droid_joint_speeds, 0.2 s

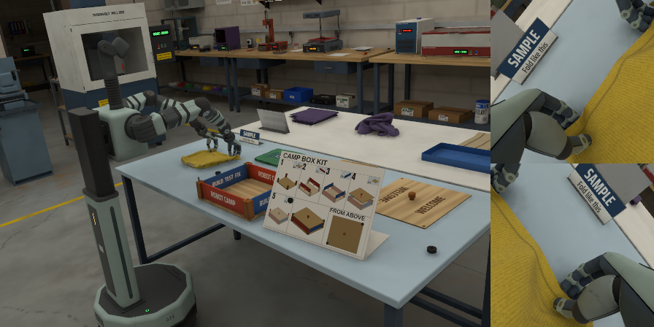R joints 101 7 41 64 27 -7 -28, 636 -69 814, -15 8 -99, 97 19 -13, 12, tips 13 26 104, 18 50 105, 3 50 105, -11 50 102. L joints 99 16 49 69 33 -3 -37, 629 111 814, -15 -8 -98, -98 17 14, 12, tips 13 -25 105, 17 -49 106, 3 -50 105, -10 -52 102. Torso joints 706. Base. Camera -758 -1953 1613, 58 74 -34, 76 -64 -10

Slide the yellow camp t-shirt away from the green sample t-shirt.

[0.01, 0.01, 0.00, 0.03, 0.00, 0.02, 0.00, 0.96, 0.000, 0.011, 0.000, 0.000, -0.017, 0.000, 0.000, -0.015, 0.000, 0.000, -0.017, 0.000, 0.01, 0.03, 0.00, 0.06, 0.00, 0.03, 0.01, 0.97, -0.004, -0.013, 0.001, 0.000, 0.016, 0.001, 0.000, 0.014, 0.001, 0.000, 0.012, 0.000, 0.000, 0.000, 0.000, 0.00]
